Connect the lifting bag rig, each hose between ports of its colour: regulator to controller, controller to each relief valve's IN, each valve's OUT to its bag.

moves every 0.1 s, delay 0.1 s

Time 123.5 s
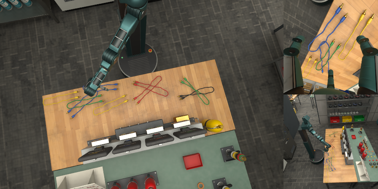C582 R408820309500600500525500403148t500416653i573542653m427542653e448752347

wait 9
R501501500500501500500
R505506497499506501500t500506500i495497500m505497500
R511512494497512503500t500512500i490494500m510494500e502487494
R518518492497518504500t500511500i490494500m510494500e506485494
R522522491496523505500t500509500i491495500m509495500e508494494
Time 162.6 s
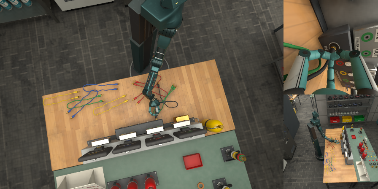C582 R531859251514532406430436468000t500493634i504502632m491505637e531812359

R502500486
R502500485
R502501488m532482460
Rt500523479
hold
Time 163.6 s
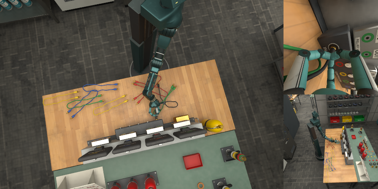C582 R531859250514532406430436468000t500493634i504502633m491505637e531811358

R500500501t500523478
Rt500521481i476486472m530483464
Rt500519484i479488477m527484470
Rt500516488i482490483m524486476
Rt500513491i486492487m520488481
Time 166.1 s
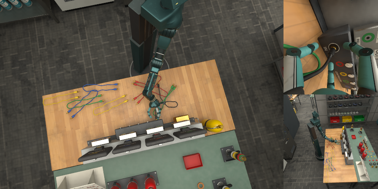C582 R531859250514533407430436467076t500453652i540523653m460523652e531811358

R500493509
R499484523500501499500
R497475538501502498500
R495475538504507493500
R494482528508513487500
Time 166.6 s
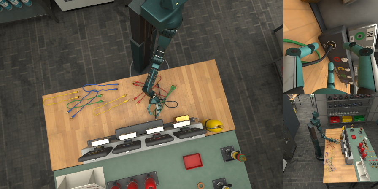C582 R530853259513533407429438467076t500453652i540523653m460523652e534815369

R493490518511517484500
R493495512512518483500
R494496510513518483500
R494496510513518483500
R494497510512518483500
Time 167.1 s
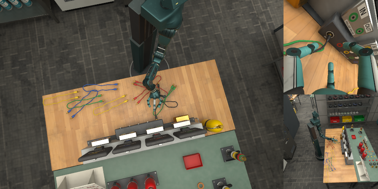C582 R526847270498551414407466482076t500453652i540523653m460523652e537816378

R493497509512518483500
R492496507513518483500
R492496505513518483500
R492496506513518483500
R493495506512519483500
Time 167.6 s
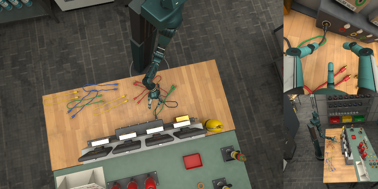C582 R522846275491572431401499512076t500453652i540523653m460523652e536816376

R493495507512519484500
R493495507512518484500
R493495507513518483500
R494495507513519483500
R494495507512519484500
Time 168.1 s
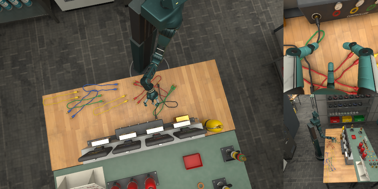C582 R519843279496588453414522547076t500453652i540523653m460523652e534815372

R494496509513519484500
R494496509513519483500
R494496509512518483500
R493496508512518484500
R494495507513519484500
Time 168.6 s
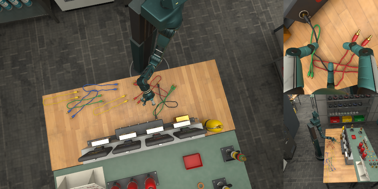C582 R516841285512596474445529579076t500453652i540523653m460523652e530814367

R495495506511516487500
R496496505508512490500
R498498503505507494500
R500499501502503498500
hold
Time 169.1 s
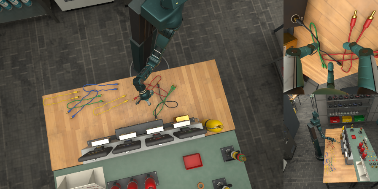C582 R514839288528595485473522594076t500453652i540523653m460523652e526813364

R500500500
hold
B500500503
B500500511
B500500521
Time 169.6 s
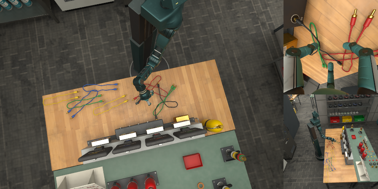C582 R514839288528595486474522594076t500453652i540523653m460523652e526813364

R501500500 B500500531
B500500539
B500500547
R501499500 B500500555
B500500562
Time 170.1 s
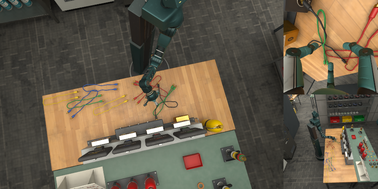C582 R530839287530595490461522589076t500453652i540523653m460523652e531813364

B500500568
B500500573
B500500576
B500500578
B500500580
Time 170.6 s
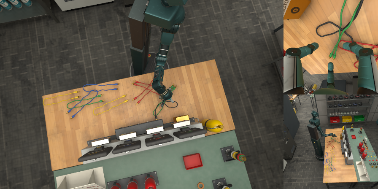C582 R560839292532595498438522575076t500453652i540523653m460523652e540813367

B500500581
B500500581
B500500578
B500500575
B500500570
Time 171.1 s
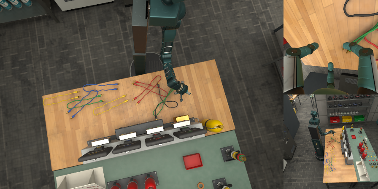C582 R590839308531595508418522553076t500453652i540523653m460523652e549813373

B500500565
B500500559
B500500552
B500500543
B500500535
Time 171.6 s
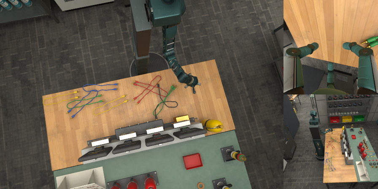C582 R609839325528595514408522533076t500453652i540523653m460523652e554813379

B500500526
B500500516
R499500499 B499500506
B492500498
B478500492
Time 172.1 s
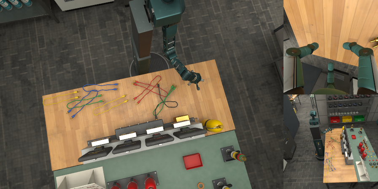C582 R614839330527595516406522527076t500453652i540523653m460523652e556813381

B463501486
B453501482
B449501483
B453501485
B464501488
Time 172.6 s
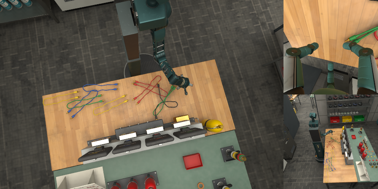C582 R588839320528595515408522532076t500453652i540523653m460523652e536813375

B481500493
hold
hold
hold
hold
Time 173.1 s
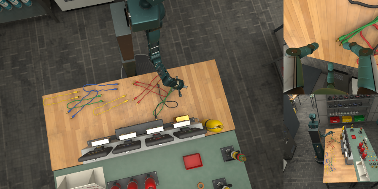C582 R580839317528595514409522534076t500453652i540523653m460523652e525813372

hold
hold
hold
hold
hold
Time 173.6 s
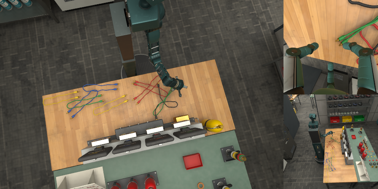C582 R580839317528595514409522534076t500453652i540523653m460523652e526813372

hold
R499502500
R500509500e500509500
R500517500e500518500
R500523500e500522500
